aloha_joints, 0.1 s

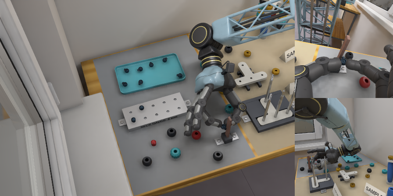R joints 21 78 56 89 -14 98 -57, 500 205 833, -95 10 -31, 1 96 29, 7, tips 0 -17 159, 30 94 177, 0 13 160, -30 95 176. Torso joints 448. Base. Camera -47 462 1715, 62 -6 -78, -19 -98 -8
[0.364, 1.367, 0.970, 1.562, -0.239, 1.714, -0.995, 0.05, 0.000, -0.017, 0.159, 0.030, 0.094, 0.177, 0.000, 0.013, 0.160, -0.030, 0.095, 0.176, 0.448, 0.000, 0.000, 0.000]

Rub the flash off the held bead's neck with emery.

[0.360, 1.362, 0.965, 1.561, -0.236, 1.710, -1.000, 0.00, 0.000, -0.007, 0.152, 0.030, 0.094, 0.177, 0.000, -0.003, 0.150, -0.030, 0.095, 0.176, 0.448, 0.000, 0.000, 0.000]
